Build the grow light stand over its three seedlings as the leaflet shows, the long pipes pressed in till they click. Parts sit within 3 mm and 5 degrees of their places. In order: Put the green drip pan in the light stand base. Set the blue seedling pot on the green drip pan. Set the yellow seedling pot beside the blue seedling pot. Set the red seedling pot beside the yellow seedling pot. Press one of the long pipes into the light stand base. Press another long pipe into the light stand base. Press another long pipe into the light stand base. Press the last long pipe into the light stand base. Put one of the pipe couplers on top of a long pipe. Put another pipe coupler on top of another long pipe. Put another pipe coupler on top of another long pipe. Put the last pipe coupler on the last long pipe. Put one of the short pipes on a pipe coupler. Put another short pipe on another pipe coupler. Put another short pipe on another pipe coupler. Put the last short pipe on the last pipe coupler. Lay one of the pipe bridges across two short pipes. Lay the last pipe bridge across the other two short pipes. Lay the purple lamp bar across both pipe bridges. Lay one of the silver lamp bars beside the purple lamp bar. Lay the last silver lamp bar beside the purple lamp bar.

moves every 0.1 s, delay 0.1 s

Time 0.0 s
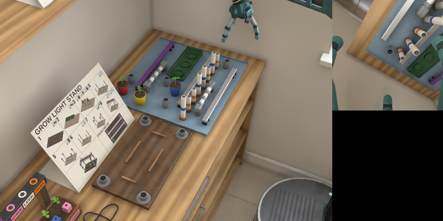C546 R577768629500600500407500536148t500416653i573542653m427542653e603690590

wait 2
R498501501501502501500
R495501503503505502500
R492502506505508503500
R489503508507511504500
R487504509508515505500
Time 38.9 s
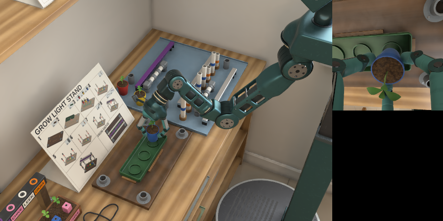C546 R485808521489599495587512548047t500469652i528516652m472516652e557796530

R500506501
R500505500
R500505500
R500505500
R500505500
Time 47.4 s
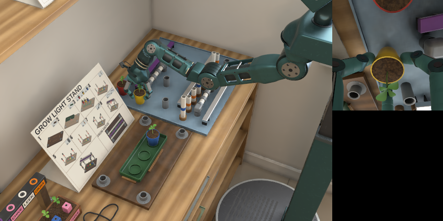C546 R469816583500600500592500538048t500468652i528516652m473516653e543772561

R500480500
R500483500
R500491500
hold
hold
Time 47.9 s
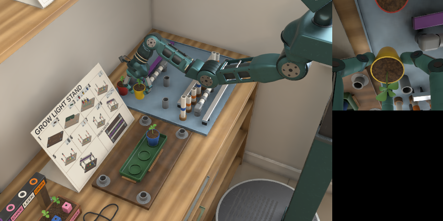C546 R469809583500600500592500538048t500468652i528516652m473516653e542770561

R500484498
R499468494500499500500
R497457488501497500500
R497457480500495500500
R496458471500493500500
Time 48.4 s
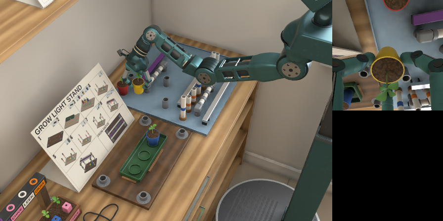C546 R469796580500600501591500541048t500468652i528516652m473516653e540767561

R496462464500491500500
R496467457500489500500
R497473453500488499500
R498479449500487499500
R500485447500487500500
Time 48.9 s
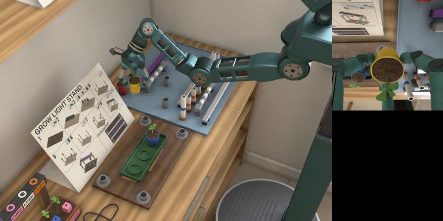C546 R467779560500600501582500557048t500468652i528516652m473516652e533760553

R503491446499486500500
R505496446499486500500
R507502446499486500500
R510508446500486500500
R512515448500486499500
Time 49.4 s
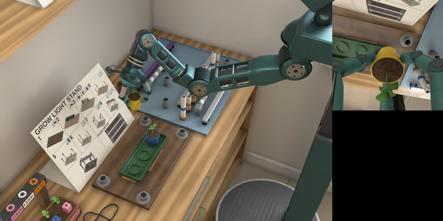C546 R469777532499600500566500575048t500468652i528516652m473516653e531761540

R512521451500487499500
R512528457499488500500
R512534464499489500500
R510539473499492500500
R508541480500494500500
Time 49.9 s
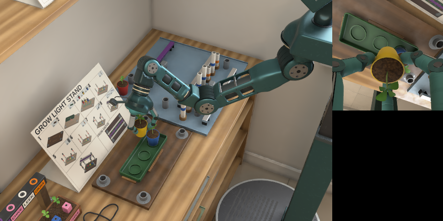C546 R475790509500600500548500588048t500468652i528516652m473516652e535772527

R505540488
R503535493500498500500
R501521498
hold
hold
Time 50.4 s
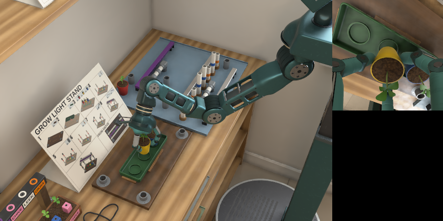C546 R477807504500600500544500590048t500468652i528516652m473516653e542782524

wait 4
R500499501
hold
hold
hold
R500501500
R500503500
R500505500
R500506500
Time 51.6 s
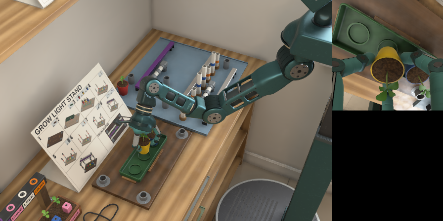C546 R477807505499600500544500590048t500468652i528516652m473516652e542782524

R500506500
R500505500
R500505500499500499500
R500505500
R500505500
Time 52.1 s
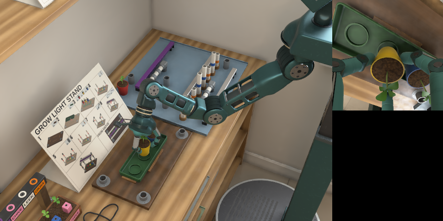C546 R477810505500600500544500590048t500468652i528516652m473516652e543783524

R501505500
R501506500
R500506500
R500505500
R500505500
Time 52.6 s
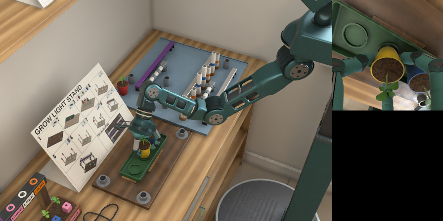C546 R477813505500600499544500590048t500468652i528516652m473516653e544784524

R500505500
R500505500
R500504500
hold
hold
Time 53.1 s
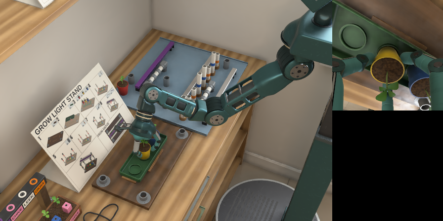C546 R477815505500600499544500590047t500468652i528516652m473516652e544784524

Rt500503499i496498499m504497498
Rt500501500i499500500m500500501
Rt500499500i501500500m499501500
Rt500498500i501501500m499501500
Rt500498500i502501500m498501500
Rt500497500i503501500m498501500
Rt500495500i505503500m494503500
Rt500495500
hold
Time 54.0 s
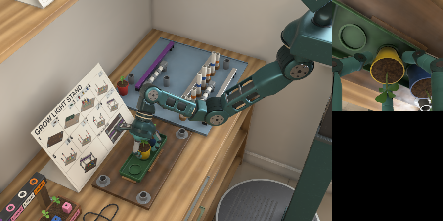C546 R477815505501600499544500590056t500463652i531518652m469518653e545785524

hold
R500494500
R500484500
R500474500
R500470500
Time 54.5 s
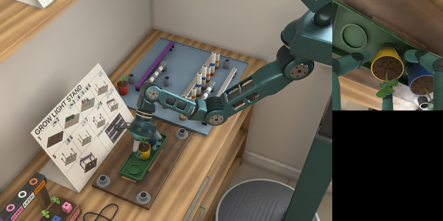C546 R477813505500600499544500590063t500460652i534520652m465520653e544784524

R501464501500501500500t500497500i503502500m498501500
R501456503499502500500
R502450510499506500500
R503449518498510501500
R503453526498514501500
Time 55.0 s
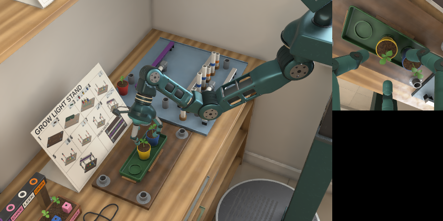C546 R477793506500600499547501588068t500458652i537521652m464521653e538776525

R502462531497517501500
R500471534497519502500
R497478535498520502500
R494484536498519502500
R491488538498519503500
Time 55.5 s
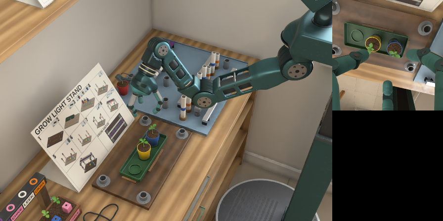C546 R477774522495600495571507570069t500457652i537521652m463521653e534769534

R489492540498519503500
R487495542499520503500
R484499543499519503500
R482502545499519504500
R481505548499519504500
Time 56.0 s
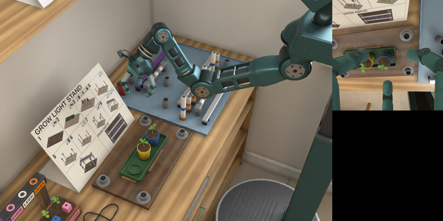C546 R471770542488599494590513541069t500457652i537521652m463521653e534767544

R480507551500519504500
R480510552500518504500
R480513551500517504500
R480517550500516504500
R481519549501515504500
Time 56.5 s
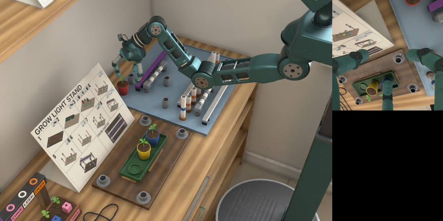C546 R461774568481598497598519510069t500457652i537521652m463521653e536765554

R482523548501514503500
R484526546501513503500
R486531541501511503500
R488535534501509503500
R491537525501507502500
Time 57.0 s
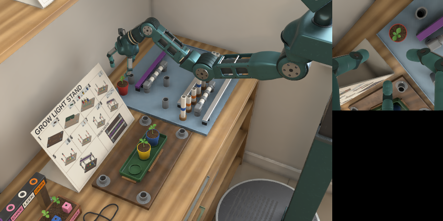C546 R452787593476597503596524486069t500457652i537521652m463521653e537761562

R494537515501504501500
R497529507501502501500
R499516503
hold
hold
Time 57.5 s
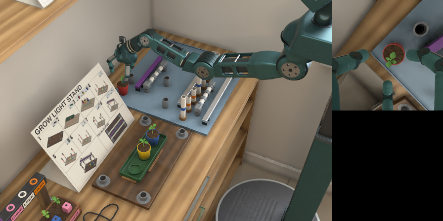C546 R450802601475597505595525479069t500457652i537521652m463521653e538761564

hold
R499506499
R499512499
R500516499499501500500
R500517500
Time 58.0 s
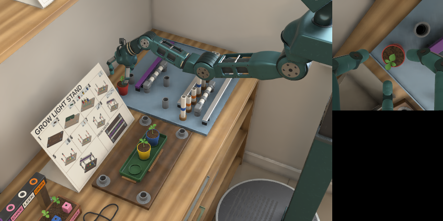C546 R449805600475597506594526480069t500457652i537521652m463521653e539762563

R500517500500500500500
R500517500
R500516500
R501515500
R500513500
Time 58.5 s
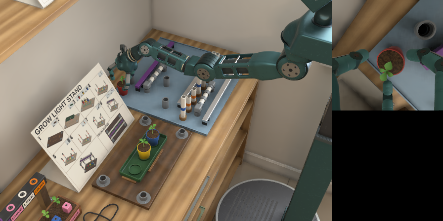C546 R449813600475597505594526479069t500457652i537521652m463521653e539763563

R500512500
R500509500
R500508500
R500505500
hold
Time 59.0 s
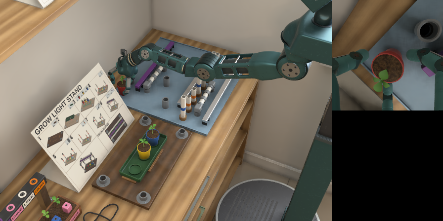C546 R449819600475597505594526479069t500457652i537521652m463521653e539763563

hold
Rt500505500i496498500m505497500
hold
Ri496498500
Rt500505500i496498500m505497500
Ri496498500m505497500
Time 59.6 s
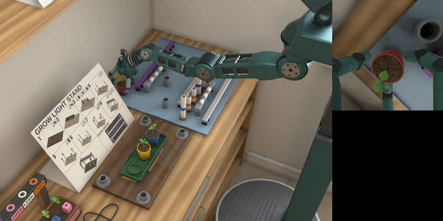C546 R449819600475597505594526479059t500462652i534519652m468518653e539763563

Rt500504500i496498500m505497500
Rt500504500i496498500m505497500
Rt500505500i496498500m505497500
Rt500501500i499499500m502499499
Rt500504498i494497498m507496497
Rt500506498i491495497m510495496
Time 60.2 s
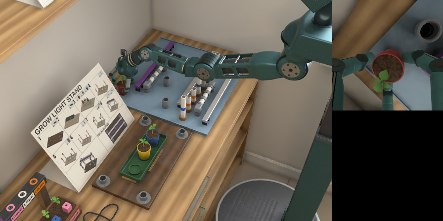C546 R449819600475597505594526479050t500467653i530517653m473516653e539763563

hold
R500498500500500499500
R500493500499500498500
R500488500499500497500
R499484501
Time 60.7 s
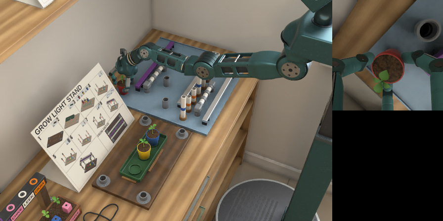C546 R449817600477597505595524479048t500467652i529517652m473515652e538761564

R500482500500500498500
R500480500
R500483500
hold
R500498500
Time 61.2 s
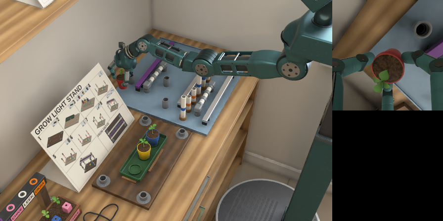C546 R449809601479598505595522479048t500467652i529517652m473515652e537758564

hold
hold
R501484497
R501467494500499500500
R502457488500497500500
R504456482500495500500
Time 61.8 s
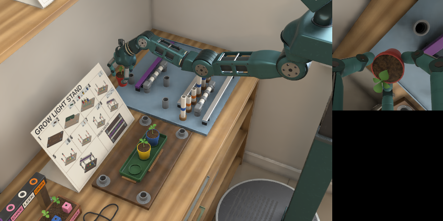C546 R449803600479598505595522479048t500467652i529517652m473515652e537759564

R506458473500493500500
R508460467500491500500
R509463461500490500500
R510467458500488500500
R511471454500487500500
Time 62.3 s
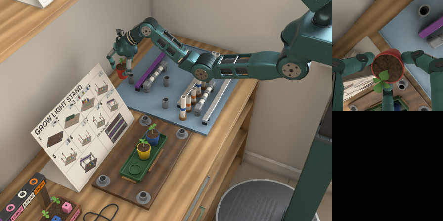C546 R453782586477597502597523492048t500467652i529517652m473515652e536761559

R512475452500486500500
R512479450500485500500
R512482449499484499500
R513485448499483499500
R513488448499483500500
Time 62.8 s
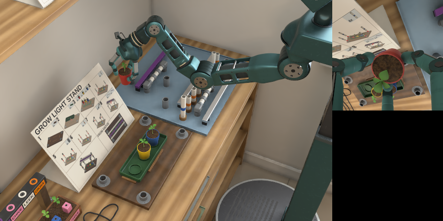C546 R459769561477597497596523516048t500467652i529517652m473515652e534763551

R513492447500482500500
R512495446500481500500
R511499447500481500500
R510502448499481500500
R509506450499481500500
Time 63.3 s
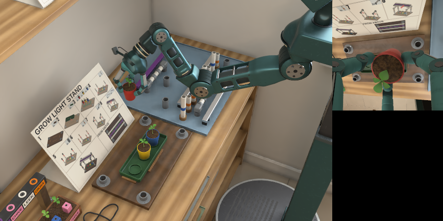C546 R465765533478597491586524546048t500467652i529517652m473515652e533766540

R508510451499481500500
R506516452499481500500
R505521453499481500500
R503528455499482501500
R502533458499483501500
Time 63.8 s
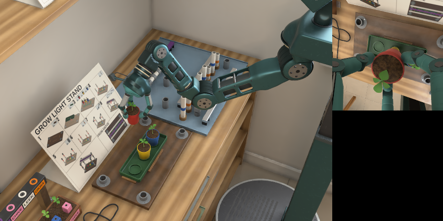C546 R469772508483597483565524572048t500467652i529517652m473515652e534770529

R501539464500485500500
R500542470500488500500
R499544477499491501500
R499544485499494501500
R500541491500496500500
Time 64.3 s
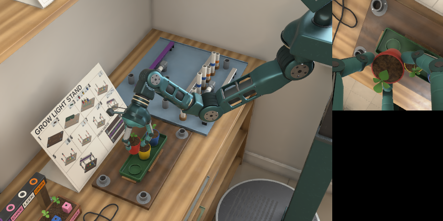C546 R469792490487597479546525585048t500467652i529517652m473515652e539778522

R500534496500498500500
R500521498
hold
hold
hold
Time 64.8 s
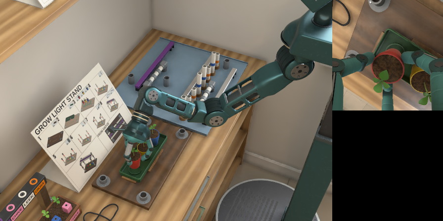C546 R469806487487597478543525587048t500467652i529517652m473515652e543783521

R500500501
R500503501
R500505501
R500505500
R500505500
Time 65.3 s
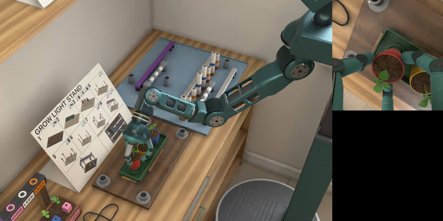C546 R469808488487597478543525587048t500467652i529517652m473515652e544783521

R501505500
R501505501499500499500
R500505501t500506498m508496497
R499505501
R500505500
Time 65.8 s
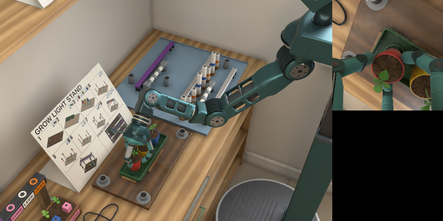C546 R469810488488597477543526587048t500467652i529517652m473515652e544784522

R500505500
R500505500
R500505501
R501505501
R501505500
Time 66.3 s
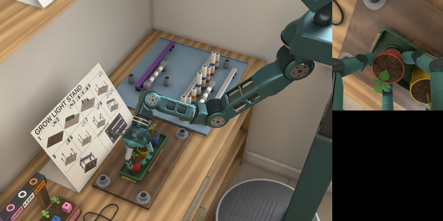C546 R469813488488597477543526587048t500468652i529517652m473515652e545785522

R500505500
R500504500
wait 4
R500501500
hold
hold
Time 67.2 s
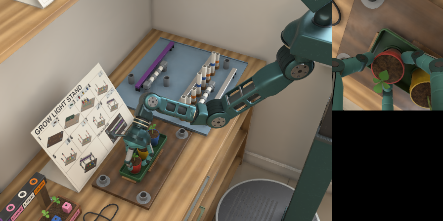C546 R469815488488597477543526587048t500467652i529517652m473515652e546785522

R500501500t500503499i496497499m504498499
Rt500501500i500500501m500500501
Rt500499500i501501500m499500500
Rt500498500i502501500m499501500
Rt500498500m498501500
Rt500497500i502501500m497501500
Rt500495500i504502500m494504500
hold
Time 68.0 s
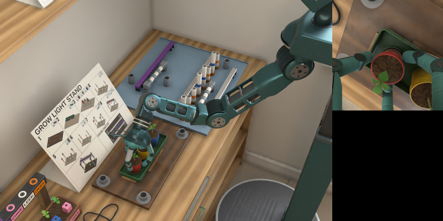C546 R469815488488597477543526587055t500464652i532518652m470517653e546785522

hold
Rm498501500
R500494500
R500484500
R500474500
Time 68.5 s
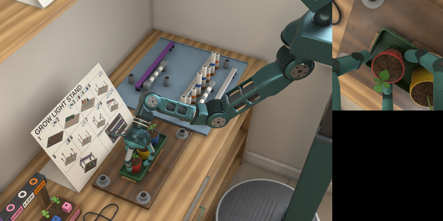C546 R469814488488597477543526587063t500460652i535520652m466520653e545785522

R500470500
R501466506500501500500t500505500i495497500m505497500
R503462516500503500500t500511500i490494500m509495500
R506462529499507500500t500502500i496498499m504498499
R510469541499509500500t500506499i492495498m509495498
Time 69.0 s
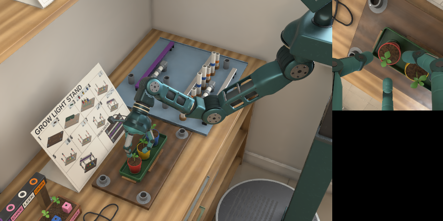C546 R470797492487597478545526585050t500467652i529517653m471517653e542781523

R513477549499511500500t500503500i497498500m503498500
R515482552499513500500t500503500i497499500m503498500
R517485552500513500500t500505499i494497499m505497499
R518487552500513500500t500499500i500500501m500500501
R519489552500514500500t500503499i497498499m504498499
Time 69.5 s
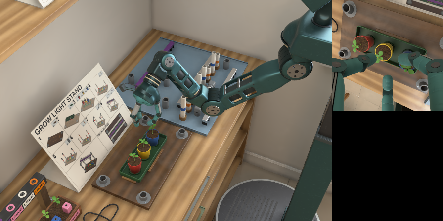C546 R477786517481596480562528573038t500472652i523513651m477513652e543783535

R520491553499515500500t500499501i502501501m498501501
R522492553499515500500t500500501
R523493552500515500500i502501501
R524494550500515500500
R525495550500515500500
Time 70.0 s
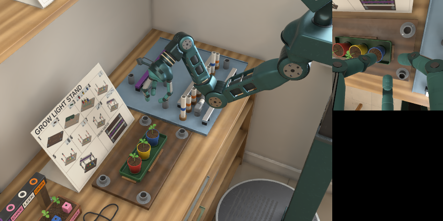C546 R488781544475596484579529554040t500471652i524514652m476514652e550786549

R526495550500516501500
R527496549500516501500
R528497549500516500500
R529498549500516500500
R530499548500517501500
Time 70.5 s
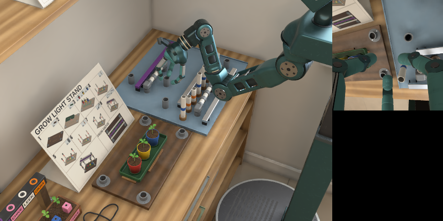C546 R502779570471595491590531530040t500471653i524514652m476514652e559788562

R531500547500517501500
R532501546500516500500
R532501546500516500500
R533502545500516501500
R535503545500517501500
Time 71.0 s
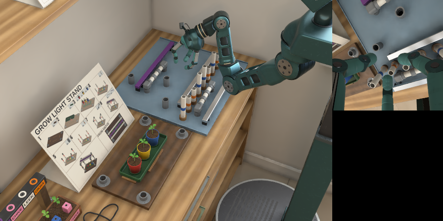C546 R518779595467595499595533502041t500471653i524514652m476514652e570790572

R536504544501516500500
R536505543501516500500
R536507541501515501500
R537509539500515501500
R536510537500514500500
